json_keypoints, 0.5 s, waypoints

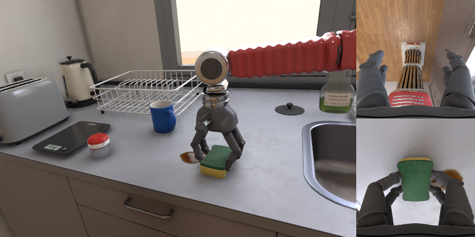R 403 -569 21, 0 0 -100, 100 -9 0, 44, tips 18 -30 147, 18 30 146, -18 30 146, -18 -30 146. L 470 -40 285, 0 0 -100, 0 -100 0, 126, tips 18 74 147, 18 -74 147, -18 -74 147, -18 74 147. Camera 255 -92 357, 42 -81 -40, -90 -42 -11
{"right": {"points": [403.7, -569.7, 141.4, 371.7, -566.6, 21.5, 435.1, -572.4, 21.3], "thumb": [18.4, -29.6, 146.7], "index": [18.4, 30.1, 146.5], "middle": [-18.4, 30.0, 146.4], "ring": [-18.4, -29.7, 146.4]}, "left": {"points": [469.8, -40.0, 404.8, 469.6, -113.1, 284.8, 469.6, 33.0, 284.7], "thumb": [18.4, 74.0, 146.6], "index": [18.4, -74.0, 146.6], "middle": [-18.4, -74.0, 146.6], "ring": [-18.4, 74.1, 146.5]}}

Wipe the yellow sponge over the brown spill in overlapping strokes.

{"right": {"points": [452.0, -574.4, 140.0, 427.9, -572.0, 20.1, 475.4, -576.3, 19.9], "thumb": [18.4, -21.9, 144.6], "index": [18.4, 19.1, 144.4], "middle": [-18.4, 19.1, 144.4], "ring": [-18.4, -19.1, 144.4]}, "left": {"points": [469.6, -40.1, 404.8, 469.4, -113.2, 284.9, 469.5, 32.9, 284.8]}}
